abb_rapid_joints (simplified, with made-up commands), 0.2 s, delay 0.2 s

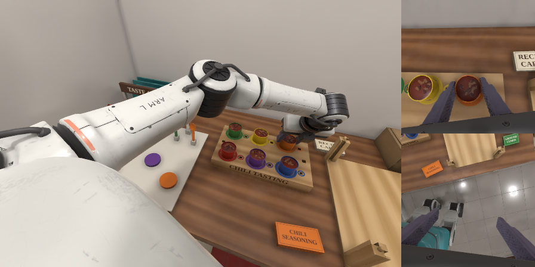R joints 156 55 -112 114 -44 106 -122, 299 -250 386, 0 0 -100, 0 -100 0, 128. L joints 90 4 -110 49 -108 69 -95, 696 131 70, 43 27 -86, 53 -85 0, 53. Torso joints 371. Base. Head 43 42. Camera 131 56 526, 54 50 -67, 68 -74 0
T_ROB_R: MoveAbsJ [155.6,54.9,-112.4,113.6,-43.9,106.1,-122.0], v10, fine, tool0;
T_ROB_R: g_MoveTo 128.0;
T_ROB_L: MoveAbsJ [89.8,4.3,-110.0,48.9,-107.9,69.4,-95.5], v10, fine, tool0;
T_ROB_L: g_MoveTo 52.9;
Set_torso [370.6];
Set_base [0.0,0.0,0.0];
Set_head [42.6,42.4];

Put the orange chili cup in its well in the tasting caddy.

T_ROB_L: MoveAbsJ [89.6,4.2,-110.1,48.7,-107.9,69.3,-95.6], v10, fine, tool0;
T_ROB_L: g_MoveTo 67.9;
